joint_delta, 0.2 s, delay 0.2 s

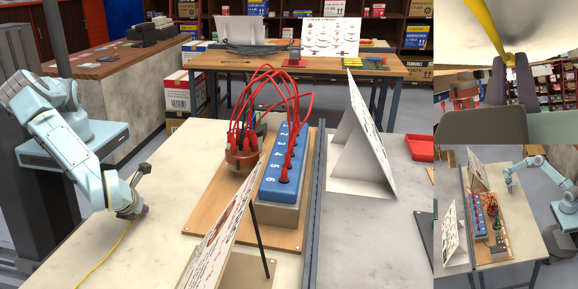R joints 64 69 38 71 -27 89 28, 518 -315 26, 3 69 -72, -100 4 -1, 10. Torso joints 438. Base. Camera 943 -998 575, -27 86 -43, 96 29 -3

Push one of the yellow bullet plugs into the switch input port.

R476378502647487408541491 B500500500
